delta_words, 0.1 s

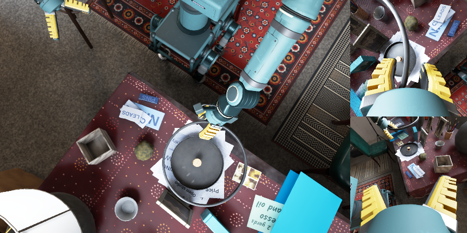R -310 699 413, 59 55 -59, -73 6 -68, 87. L 92 814 125, -45 85 -29, -1 32 95, 49. Camera 1064, 0 98 19, 100 0 0

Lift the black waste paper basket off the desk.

R right 0 L down 5 near 1 tipaway 0 close 16
